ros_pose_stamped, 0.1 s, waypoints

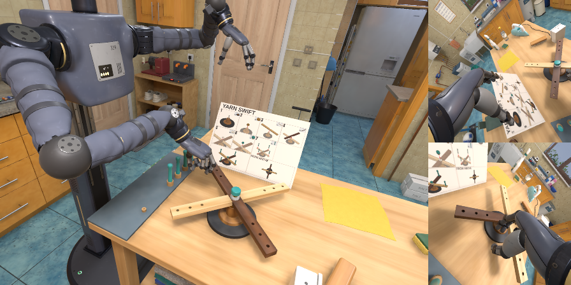R 478 3 156, 2 0 -100, 96 28 2, 36, tips 15 22 124, 24 73 125, 6 74 125, -10 40 66, -21 39 59. L 477 262 479, 0 0 -100, -100 0 0, 96, tips 15 12 123, 21 -106 124, 4 -106 125, -13 -107 122, -28 -104 102. Base. Camera 752 -606 648, -31 81 -50, 91 40 8
right_pose: {position: {x: 0.4776, y: 0.0025, z: 0.1559}, orientation: {x: 0.599, y: 0.800, z: 0.007, w: 0.007}}
right_gripper: {position: 0.0365}
right_thumb: {thumb_x: 0.0149, thumb_y: 0.0221, thumb_z: 0.1243}
right_index: {index_x: 0.0236, index_y: 0.0732, index_z: 0.1253}
right_middle: {middle_x: 0.0063, middle_y: 0.0738, middle_z: 0.1252}
right_ring: {ring_x: -0.0103, ring_y: 0.0403, ring_z: 0.0659}
right_little: {little_x: -0.0212, little_y: 0.0389, little_z: 0.0594}
left_pose: {position: {x: 0.4772, y: 0.2624, z: 0.4788}, orientation: {x: 0.707, y: -0.707, z: 0.000, w: 0.001}}
left_gripper: {position: 0.0960}
left_thumb: {thumb_x: 0.0151, thumb_y: 0.0120, thumb_z: 0.1231}
left_index: {index_x: 0.0211, index_y: -0.1056, index_z: 0.1242}
left_middle: {middle_x: 0.0040, middle_y: -0.1062, middle_z: 0.1253}
left_ring: {ring_x: -0.0125, ring_y: -0.1069, ring_z: 0.1215}
left_little: {little_x: -0.0281, little_y: -0.1044, little_z: 0.1022}
base: {forward: 0.0000, left: 0.0000, turn_left: 0.000}

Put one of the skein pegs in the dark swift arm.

right_pose: {position: {x: 0.4108, y: 0.0118, z: 0.1470}, orientation: {x: 0.546, y: 0.838, z: 0.004, w: 0.003}}
right_gripper: {position: 0.0290}
right_thumb: {thumb_x: 0.0153, thumb_y: 0.0302, thumb_z: 0.1229}
right_index: {index_x: 0.0231, index_y: 0.0676, index_z: 0.1249}
right_middle: {middle_x: 0.0063, middle_y: 0.0680, middle_z: 0.1242}
right_ring: {ring_x: -0.0104, ring_y: 0.0405, ring_z: 0.0655}
right_little: {little_x: -0.0214, little_y: 0.0396, little_z: 0.0587}
base: {forward: 0.0000, left: 0.0000, turn_left: 0.001}
